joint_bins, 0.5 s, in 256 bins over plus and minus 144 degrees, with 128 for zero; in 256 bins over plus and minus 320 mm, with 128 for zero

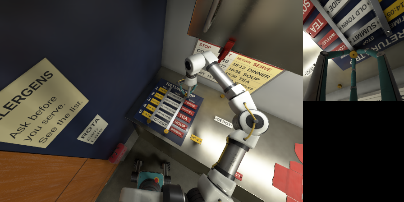R joints 123 32 -108 65 -75 99 -147, 676 -198 53, -6 -11 -99, 100 -3 -6, 23, tips 0 -18 199, 16 9 199, -15 9 199. Torso joints 199. Base. Camera 219 0 817, 45 5 -89, 10 -99 0

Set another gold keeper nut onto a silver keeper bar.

128 130 129 129 128 127 125 38 128 126 128 132 130 129 124 130 129 128 128 128 128
